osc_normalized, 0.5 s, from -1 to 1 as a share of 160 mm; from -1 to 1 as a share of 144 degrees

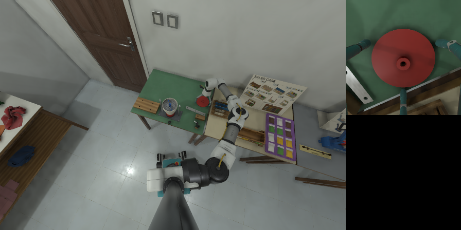R 672 -380 16, 0 0 -100, 10 -99 0, 148, tips 0 -80 199, 70 40 200, -69 40 200. Base. Camera 90 -15 1078, 39 -3 -92, -9 -100 0

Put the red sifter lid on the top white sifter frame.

[0.000, 0.000, 0.000, 0.000, 0.000, 0.000, -0.37, 0.000, 0.098, 0.000, -0.082, -0.048, 0.000, 0.082, -0.049, 0.000, 0.000, 0.000, 0.000]
